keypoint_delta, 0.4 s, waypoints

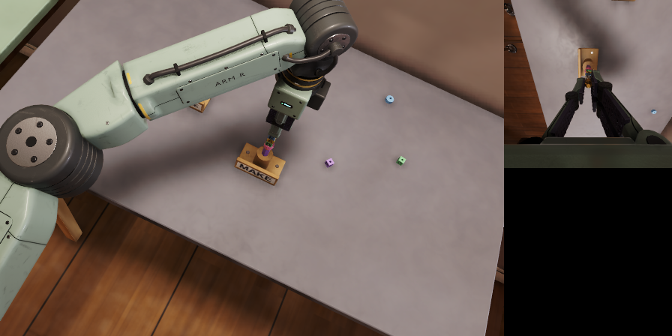R 160 652 391, 0 100 0, 38 0 93, 11. Camera 818, 16 89 42, 98 -17 0

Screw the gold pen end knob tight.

R499500501487500520514500478
